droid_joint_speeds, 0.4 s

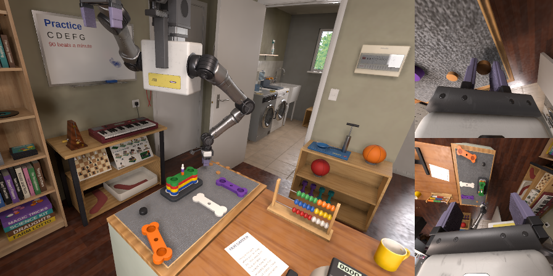R joints 124 -19 -108 21 -50 110 -138, 569 100 817, 0 0 -100, 0 -100 0, 94. L joints -51 30 -32 109 -11 -52 -6, -50 224 53, 0 0 -100, -82 -57 0, 27. Torso joints 718. Base. Camera 1116 670 763, -86 -33 -39, -38 92 6

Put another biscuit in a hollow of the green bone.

[0.00, 0.01, 0.00, 0.02, 0.00, 0.00, 0.01, 0.00, 0.17, 0.12, 0.06, 0.55, 0.30, -0.60, -0.15, 0.71, 0.000, 0.000, 0.000, 0.000]
